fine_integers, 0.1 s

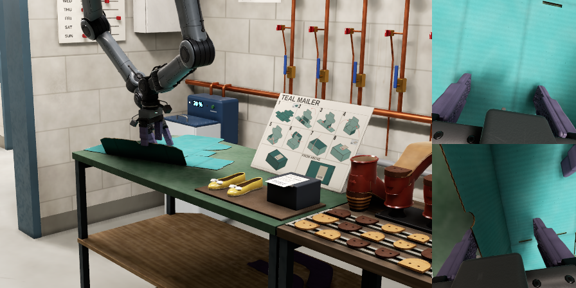R 138 5 886, 4 3 -100, 96 28 5, 83. L 288 118 819, 12 -41 -91, -96 -28 0, 94. Base. Camera -1323 -1802 1405, 69 69 -23, 71 -71 1
13839,475,88555,18732,25012,742,8321,28845,11843,81946,22638,-17072,5046,9374,0,0,0

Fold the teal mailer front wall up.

17601,1312,89271,18732,24828,639,8242,28364,11761,81069,22652,-17081,5020,9400,-1,-12,-2
